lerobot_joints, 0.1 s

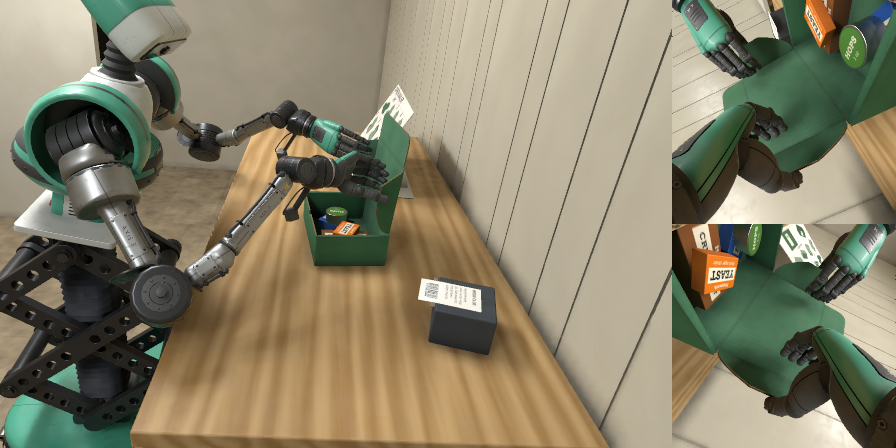R joints 41 36 -25 120 35 -48 -64, 627 -121 185, 95 -12 -30, 13 99 0, 63, tips 15 7 125, 21 85 126, 4 85 125, -12 85 122, -27 87 109. L joints 43 40 -27 121 34 -47 -59, 624 126 185, 94 14 -30, -14 99 1, 61, tips 14 -10 125, 21 -86 125, 4 -86 125, -12 -87 121, -28 -90 109. Torso joints 168. Base. Camera 357 -1090 589, 16 88 -44, 99 -14 9
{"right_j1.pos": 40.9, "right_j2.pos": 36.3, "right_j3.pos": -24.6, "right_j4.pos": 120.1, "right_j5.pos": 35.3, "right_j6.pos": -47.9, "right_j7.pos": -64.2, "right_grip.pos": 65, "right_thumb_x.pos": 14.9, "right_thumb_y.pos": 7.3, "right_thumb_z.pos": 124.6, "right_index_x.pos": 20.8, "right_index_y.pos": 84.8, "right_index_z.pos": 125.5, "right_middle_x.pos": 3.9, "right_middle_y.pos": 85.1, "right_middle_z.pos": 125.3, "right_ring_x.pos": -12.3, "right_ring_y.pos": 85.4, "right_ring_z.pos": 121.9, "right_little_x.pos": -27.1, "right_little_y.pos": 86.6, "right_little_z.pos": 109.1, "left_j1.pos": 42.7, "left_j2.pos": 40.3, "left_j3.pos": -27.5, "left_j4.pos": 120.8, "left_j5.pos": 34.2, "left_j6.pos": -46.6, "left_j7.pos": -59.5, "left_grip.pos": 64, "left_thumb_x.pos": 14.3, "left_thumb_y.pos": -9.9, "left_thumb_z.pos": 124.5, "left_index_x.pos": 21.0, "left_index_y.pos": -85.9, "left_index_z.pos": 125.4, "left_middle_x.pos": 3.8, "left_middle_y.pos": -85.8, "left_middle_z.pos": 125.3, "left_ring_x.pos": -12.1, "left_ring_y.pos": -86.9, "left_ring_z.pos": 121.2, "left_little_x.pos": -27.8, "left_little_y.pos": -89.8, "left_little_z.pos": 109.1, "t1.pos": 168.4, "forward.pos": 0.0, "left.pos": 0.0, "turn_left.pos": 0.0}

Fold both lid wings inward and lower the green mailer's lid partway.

{"right_j1.pos": 40.9, "right_j2.pos": 36.2, "right_j3.pos": -24.6, "right_j4.pos": 120.3, "right_j5.pos": 35.0, "right_j6.pos": -48.0, "right_j7.pos": -64.0, "right_grip.pos": 71, "right_thumb_x.pos": 15.0, "right_thumb_y.pos": 3.4, "right_thumb_z.pos": 124.5, "right_index_x.pos": 20.8, "right_index_y.pos": 85.8, "right_index_z.pos": 125.5, "right_middle_x.pos": 4.0, "right_middle_y.pos": 85.7, "right_middle_z.pos": 125.2, "right_ring_x.pos": -12.3, "right_ring_y.pos": 86.0, "right_ring_z.pos": 121.9, "right_little_x.pos": -27.0, "right_little_y.pos": 86.7, "right_little_z.pos": 109.1, "left_j1.pos": 42.4, "left_j2.pos": 40.1, "left_j3.pos": -27.4, "left_j4.pos": 121.2, "left_j5.pos": 33.9, "left_j6.pos": -46.6, "left_j7.pos": -59.0, "left_grip.pos": 58, "left_thumb_x.pos": 14.9, "left_thumb_y.pos": -14.6, "left_thumb_z.pos": 124.7, "left_index_x.pos": 20.9, "left_index_y.pos": -86.0, "left_index_z.pos": 125.4, "left_middle_x.pos": 3.8, "left_middle_y.pos": -85.3, "left_middle_z.pos": 125.1, "left_ring_x.pos": -12.1, "left_ring_y.pos": -86.8, "left_ring_z.pos": 121.2, "left_little_x.pos": -27.8, "left_little_y.pos": -89.3, "left_little_z.pos": 108.7, "t1.pos": 168.4, "forward.pos": 0.1, "left.pos": 0.1, "turn_left.pos": 0.0}
